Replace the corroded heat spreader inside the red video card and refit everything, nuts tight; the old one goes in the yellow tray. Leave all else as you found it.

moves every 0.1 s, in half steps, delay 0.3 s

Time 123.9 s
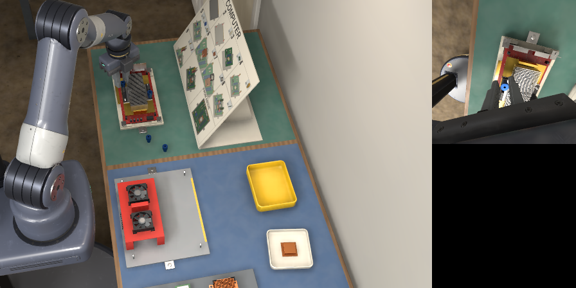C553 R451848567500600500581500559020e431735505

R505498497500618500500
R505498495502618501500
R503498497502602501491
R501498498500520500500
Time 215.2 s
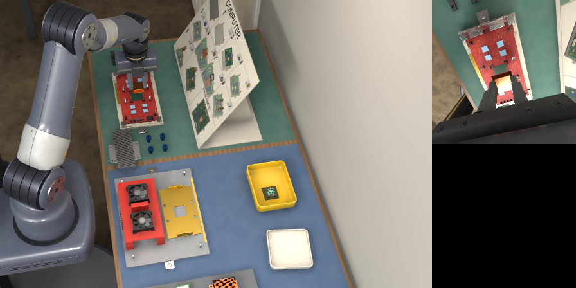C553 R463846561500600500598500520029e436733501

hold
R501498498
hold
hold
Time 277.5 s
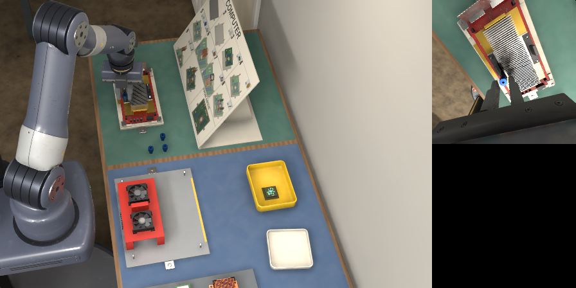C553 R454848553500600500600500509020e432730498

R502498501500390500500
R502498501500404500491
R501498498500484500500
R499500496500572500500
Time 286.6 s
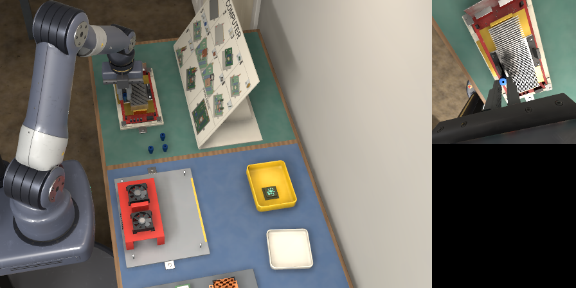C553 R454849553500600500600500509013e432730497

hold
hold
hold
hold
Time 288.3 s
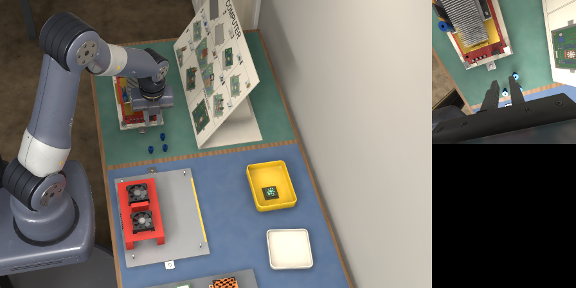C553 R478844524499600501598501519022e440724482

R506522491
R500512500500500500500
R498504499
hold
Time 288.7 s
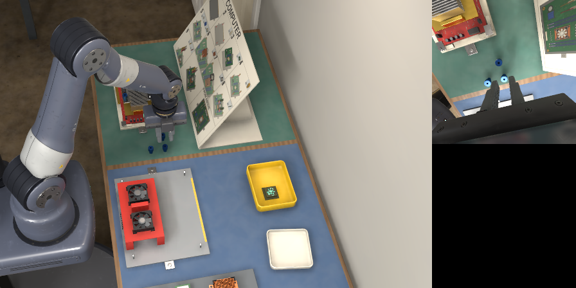C553 R486849516500600500598500521022e445725479

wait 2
R499506498
R499514498
R499522498
R499526498
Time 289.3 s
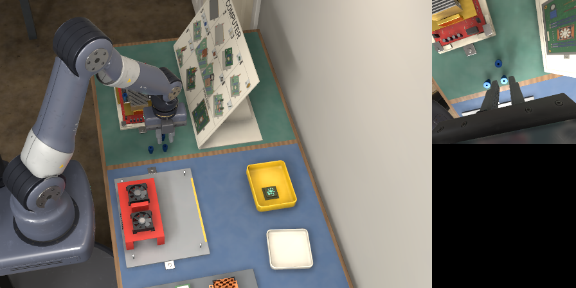C553 R486850516500600500598500521022e446726480

R499522498
R499514498
R499508498
hold
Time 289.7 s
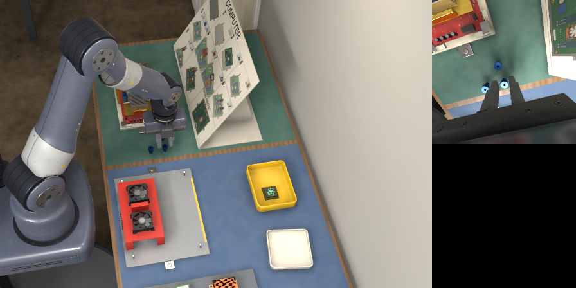C553 R485855516500600500598500521022e449728482

hold
R500498500500500500489
hold
hold
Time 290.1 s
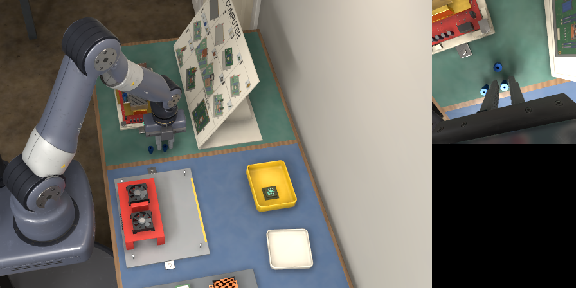C553 R485857515500600500598500521022e450729483

hold
hold
R499500498501500498497
R499500498501500498497
R499500498500500500497
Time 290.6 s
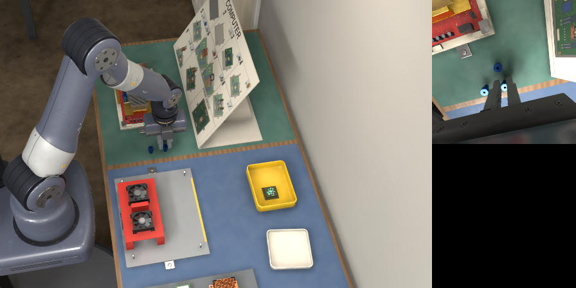C553 R485857516500600500598500521013e450729483

R499500498499500502497
R499500498500500500497
hold
hold
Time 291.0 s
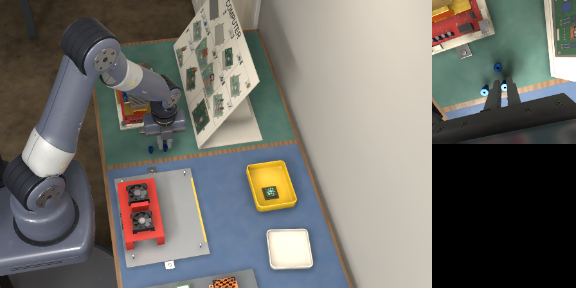C553 R485857516500600500598500521013e449728483

R501490498
R501476498
R501454498
R498440501500498500500
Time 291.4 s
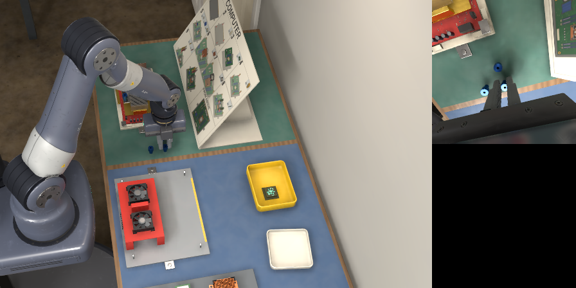C553 R485857516501600500598499521013e449728483

R492440521500490500500
R486450542500478500500
R477470568499466502500
R472490588499456502500
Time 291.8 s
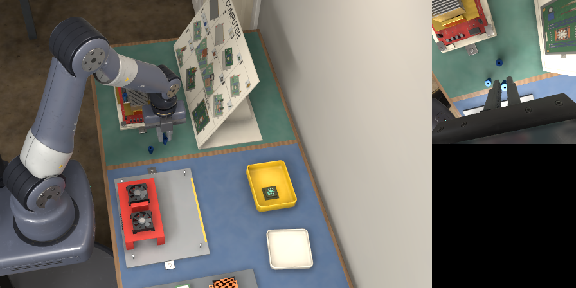C553 R485846516501600500597499523013e445725479

R470500595500452500500
R468500595502450501500
R468498595502450501500
R467498597502452501500
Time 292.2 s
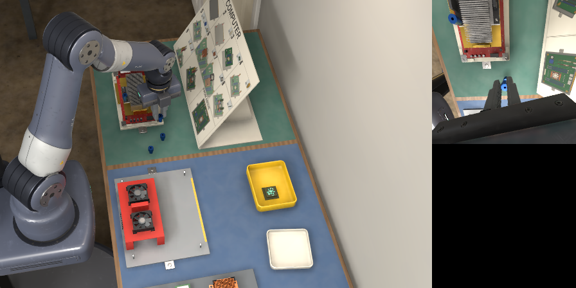C553 R480841533500600499587500549013e441725483

R468500595502452501500
R468502593500452500500
R475508576500462500500
R483518555502472501500
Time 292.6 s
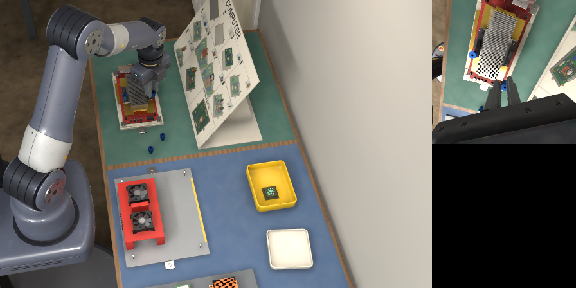C553 R473841555500600500563500578013e440730495

R491522526502484501500
R496520507
R501510498
hold
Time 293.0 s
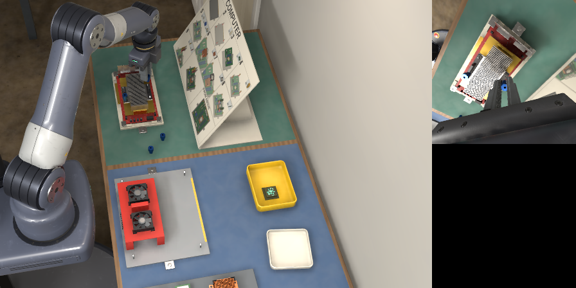C553 R469844570500600499540500592013e439738506

hold
hold
R498502499
R498506499
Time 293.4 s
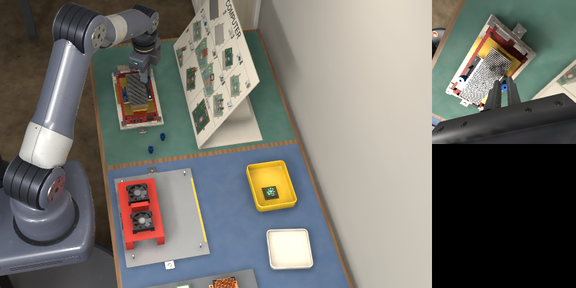C553 R469846570500600500539500592013e439739507

R499508498
R499506498
R499506498
R501506498500504500500
R500504500500522500500
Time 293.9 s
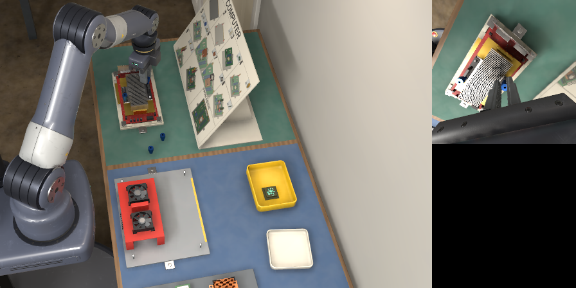C553 R468847570500600500540500592013e439740508

R500502500500544500500
R501502502500572500500
R503502503500596500500
R504502501502610501500
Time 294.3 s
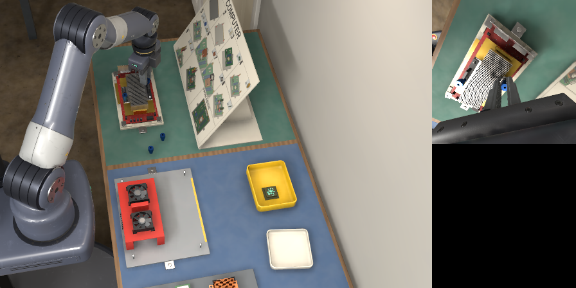C553 R468848570500600500546500589013e440740508

R504502501502616499500
R504502499500618500500
R505502497500618500500
R505502497500618500500
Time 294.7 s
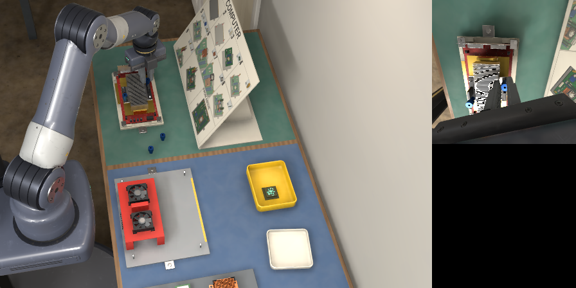C553 R469848571500600500591500542013e440741508

R505502497500610500500
R503502497500570500500
hold
hold
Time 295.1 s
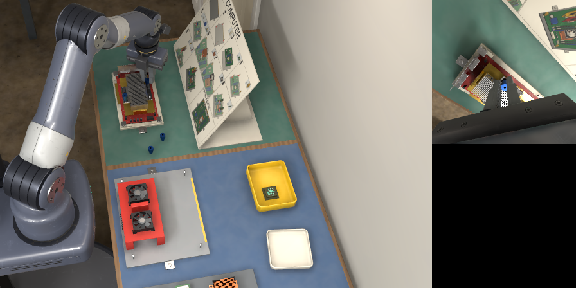C553 R470848571500600500590500456013e440741509

hold
R496500499502454501507
R494498498502408501500
R494498498500392500500
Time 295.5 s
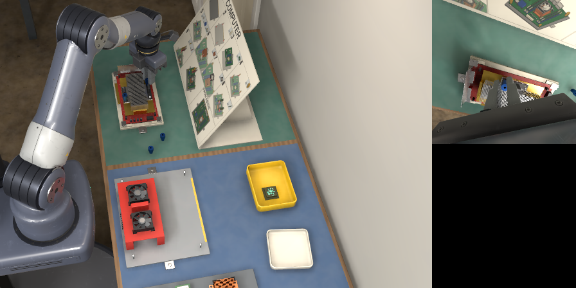C553 R471848571500600500573500431013e441741509

R494498498500390500500
R494498498500390500500
R497498497500390500500
R497498497500392500500
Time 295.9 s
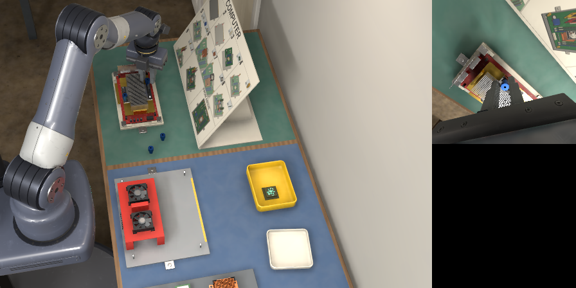C553 R470848571500600500598500480020e440741508

R495500495500392500500
R495500495500390500500
R497498495500406500491
R501498498500486500500
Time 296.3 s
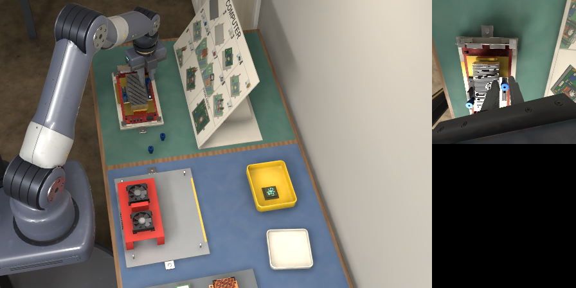C553 R469848571500600500581500558020e440740508

R502498501500570500500
R504498501501610498496
R504498501501618498500
R504498501500620500497
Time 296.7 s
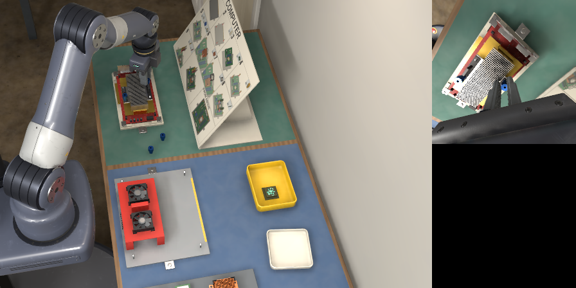C553 R468849570500600500541500591014e440740508

R504498499502620501497
R504498499502618501497
R505498497500618500500
R503498497500618500500
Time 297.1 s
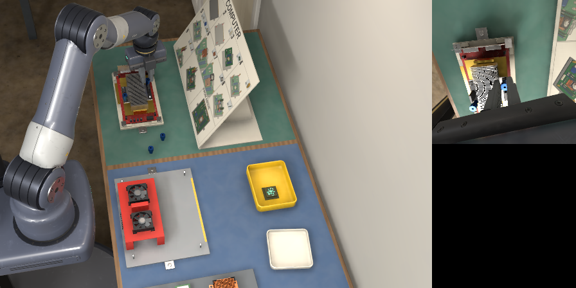C553 R469849571500600500596500529013e440741509

R503498497500602500507
R501498498500518500500
R496498499500430500500
R494498500500390500500
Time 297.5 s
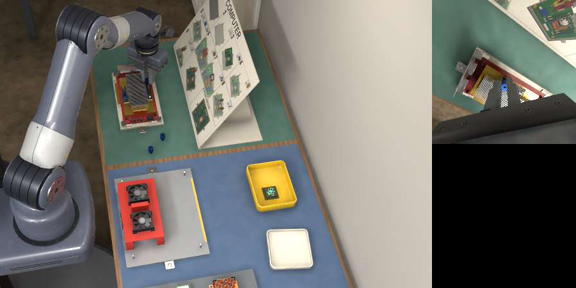C553 R470849571500600500582500443013e441741508

R494498498500384500500
R494500498500382500500
R495500496500382500500
R495498496500382500500
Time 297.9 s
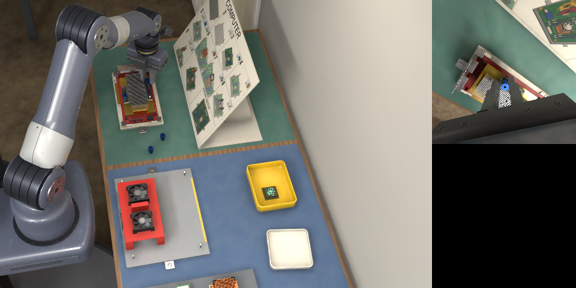C553 R470848571500600500595500469020e440741508

R495498496500382500500
R497498495500382500500
R498498493500398500491
R499498496500482500500
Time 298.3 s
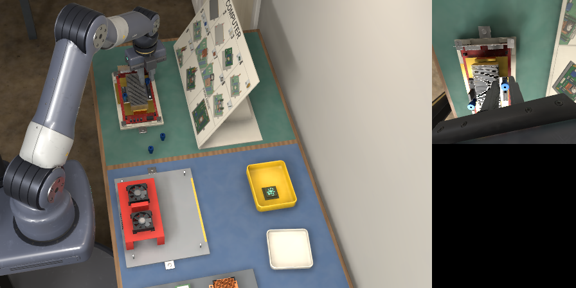C553 R469848571500600500584500555020e440740508

R502498501500570500500
R503498503500610500495
R504498501500616500500
R504498501500620500500
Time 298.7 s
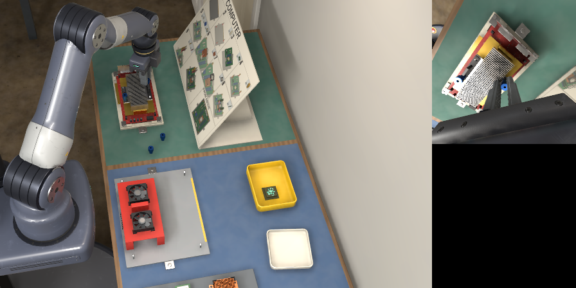C553 R469848570500600500541500591014e440740508

R504498499500620500500
R504498499501616498500
R505498497501618498500
R503498497500618500500
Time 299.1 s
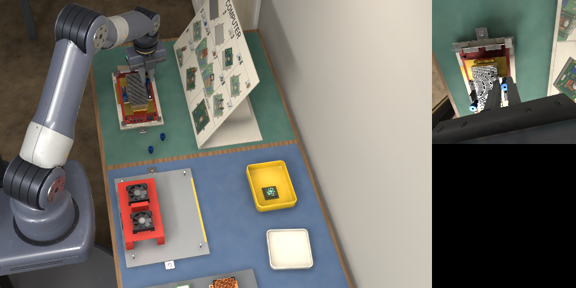C553 R469848571500600500596500528014e440741508

R503498497500604500510
R499498498500518500506
R496498499502430501500
R496498501502388501500
